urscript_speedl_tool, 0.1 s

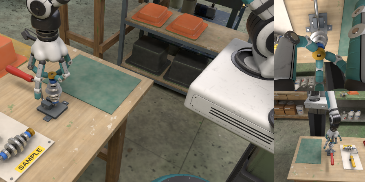R -209 557 679, 1 100 0, 100 -1 7, 23, tips 0 -20 132, 99 -33 141, 11 15 132, -11 16 132, -89 -29 145. Base. Camera 709, 8 65 76, 99 -12 0

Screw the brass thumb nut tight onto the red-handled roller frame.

speedl(in_tool([0.000, 0.000, 0.000, 0.00, 0.00, 0.00]), a=5)
rq_move(242)
set_thumb([0.000, 0.000, 0.000])
set_index([0.000, 0.000, 0.000])
set_middle([0.000, 0.000, 0.000])
set_ring([0.000, 0.000, 0.000])
set_little([0.000, 0.000, 0.000])
set_base([0.000, 0.000, 0.00])
